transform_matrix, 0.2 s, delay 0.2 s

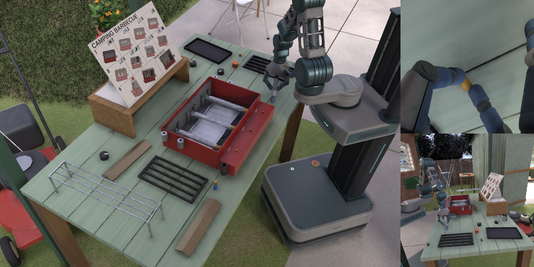R 219 -286 44, 0 0 -100, 87 -49 0, 13, tips 0 -16 156, 100 0 155, 0 15 156, -97 0 156. Base. Camera 952 957 1167, -19 -67 -72, -96 28 -1
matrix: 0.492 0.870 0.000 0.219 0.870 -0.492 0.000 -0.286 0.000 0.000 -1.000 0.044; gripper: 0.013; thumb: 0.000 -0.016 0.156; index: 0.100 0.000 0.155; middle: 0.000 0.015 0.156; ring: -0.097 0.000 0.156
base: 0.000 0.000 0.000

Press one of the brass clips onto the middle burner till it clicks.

matrix: 0.492 0.871 0.000 0.219 0.871 -0.492 -0.001 -0.286 0.000 0.001 -1.000 0.040; gripper: 0.000; thumb: 0.000 -0.014 0.155; index: 0.100 0.000 0.154; middle: 0.000 0.011 0.154; ring: -0.100 0.000 0.155
